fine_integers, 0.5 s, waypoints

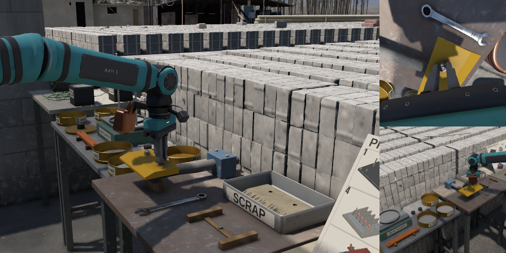R 667 268 113, 0 0 -100, -77 -64 0, 16. Camera 252 -833 511, 40 88 -25, 91 -42 -1
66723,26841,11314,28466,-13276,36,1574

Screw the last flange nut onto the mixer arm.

66744,26798,11270,14575,-27794,30,43
